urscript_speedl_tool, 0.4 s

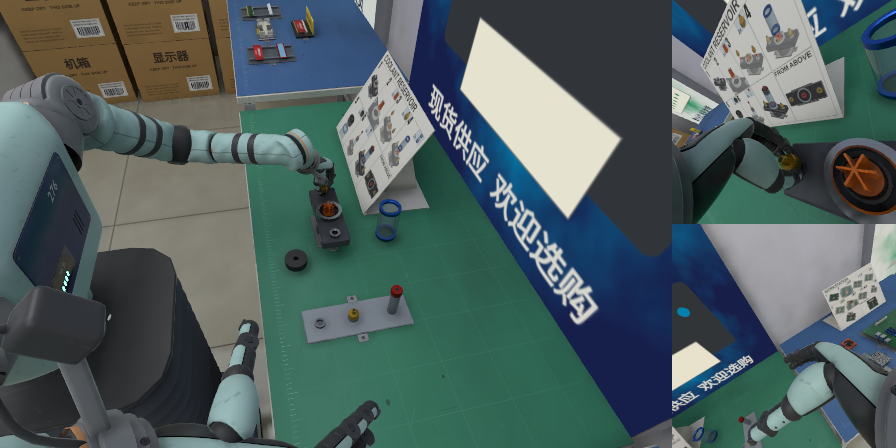R -13 273 108, 27 48 83, 82 33 -46, 81, tips 13 -10 103, 18 89 104, 3 90 105. L -13 713 780, 0 100 0, -54 0 -84, 18, tips 13 -23 104, 20 -53 105, 5 -54 105. Base. Camera 801, 2 74 67, 100 -3 0

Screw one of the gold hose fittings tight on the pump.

speedl(in_tool([0.000, -0.001, 0.000, 0.00, 0.00, 0.00]), a=5) # right
rq_move(0) # right
set_thumb([0.000, 0.000, 0.000]) # right
set_index([0.000, 0.000, 0.000]) # right
set_middle([0.000, 0.000, 0.000]) # right
speedl(in_tool([-0.003, 0.003, 0.002, -0.02, 0.01, 1.79]), a=5) # left
rq_move(251) # left
set_thumb([0.001, -0.022, -0.008]) # left
set_index([-0.002, 0.011, -0.003]) # left
set_middle([-0.002, 0.014, -0.006]) # left
set_base([0.000, 0.000, 0.000])
